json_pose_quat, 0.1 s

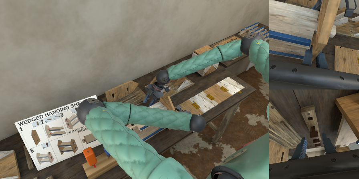R 733 -64 86, 1 53 -85, -100 1 -1, 42. L 552 -102 127, 79 0 -62, 0 -100 -1, 12. Base. Camera 97 416 1045, 59 -36 -72, -54 -84 -3
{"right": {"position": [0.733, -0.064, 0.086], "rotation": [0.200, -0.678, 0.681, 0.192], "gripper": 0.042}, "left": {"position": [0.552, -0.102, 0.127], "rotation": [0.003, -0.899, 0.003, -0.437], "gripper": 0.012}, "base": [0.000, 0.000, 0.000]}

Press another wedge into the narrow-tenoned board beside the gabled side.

{"right": {"position": [0.733, -0.052, 0.066], "rotation": [0.197, -0.677, 0.682, 0.195]}, "left": {"position": [0.553, -0.101, 0.128], "rotation": [0.008, -0.899, 0.006, -0.438], "gripper": 0.000}}
